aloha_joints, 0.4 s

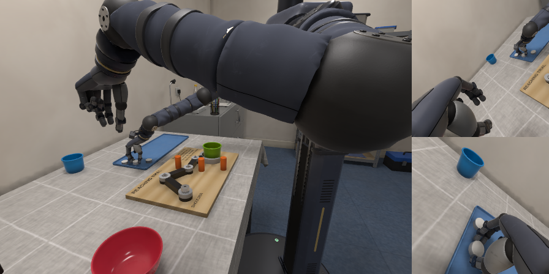R joints 49 28 -70 65 21 -60 75, 654 -233 761, 0 0 -100, 91 -41 0, 25, tips 15 26 125, 24 64 125, 7 66 126, -10 40 61, -21 40 55. L joints 52 66 -42 115 80 -63 2, 520 241 1075, 10 -9 -99, -76 64 -14, 35, tips 15 -21 125, 24 -72 126, 6 -72 126, -10 -40 66, -21 -39 60. Torso joints 741. Base. Camera 320 685 1185, -2 -95 -32, -100 2 -2
[0.915, 1.145, -0.735, 2.012, 1.398, -1.096, 0.042, 0.37, 0.015, -0.021, 0.125, 0.024, -0.072, 0.126, 0.006, -0.072, 0.126, -0.010, -0.040, 0.066, -0.021, -0.039, 0.060, 0.858, 0.485, -1.225, 1.140, 0.359, -1.043, 1.313, 0.26, 0.015, 0.026, 0.125, 0.024, 0.064, 0.125, 0.007, 0.066, 0.126, -0.010, 0.040, 0.061, -0.021, 0.040, 0.055, 0.741, 0.000, 0.000, 0.000]

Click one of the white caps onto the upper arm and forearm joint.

[0.913, 1.145, -0.735, 2.011, 1.398, -1.093, 0.041, 0.37, 0.015, -0.021, 0.125, 0.024, -0.072, 0.126, 0.006, -0.072, 0.125, -0.010, -0.041, 0.065, -0.021, -0.039, 0.060, 0.868, 0.536, -1.239, 1.412, 0.350, -1.254, 1.402, 0.10, 0.016, 0.042, 0.121, 0.023, 0.058, 0.124, 0.006, 0.057, 0.122, -0.010, 0.041, 0.057, -0.021, 0.041, 0.052, 0.742, 0.000, 0.000, 0.000]
